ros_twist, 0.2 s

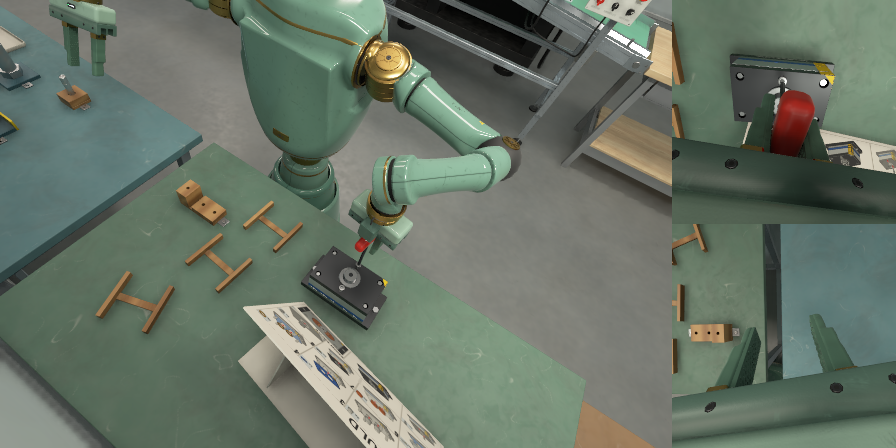R 465 -272 311, 46 8 -88, 18 -98 0, 51. L 389 419 192, -1 0 -100, 15 99 0, 20. Base. Camera 772 482 798, -52 -20 -83, -54 83 14

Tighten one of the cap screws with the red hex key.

right_twist: {linear: {x: 0.000, y: 0.000, z: 0.000}, angular: {x: 0.00, y: 0.00, z: 0.00}}
right_gripper: {position: 0.051}
left_twist: {linear: {x: -0.003, y: -0.003, z: -0.002}, angular: {x: 0.00, y: 0.00, z: 0.05}}
left_gripper: {position: 0.001}
cmd_vel: {linear: {x: 0.000, y: 0.000}, angular: {z: 0.00}}
